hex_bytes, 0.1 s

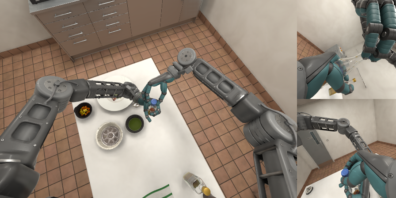R 25 537 194, -15 60 -78, -99 -2 17, 26, tips 18 31 124, 22 65 125, 5 80 126, -13 81 122. L 38 631 145, 26 -8 -96, -97 -7 -25, 1, tips 14 -13 124, 20 -29 98, 6 -30 89, -9 -30 86. Base. Head 11 69. Camera 981, 0 93 36, 100 0 0

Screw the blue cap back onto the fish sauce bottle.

800800800800800800E2D800800800800800800800800800800800800800800800800800800FFF800800800800800800800800800800800800800800800800800
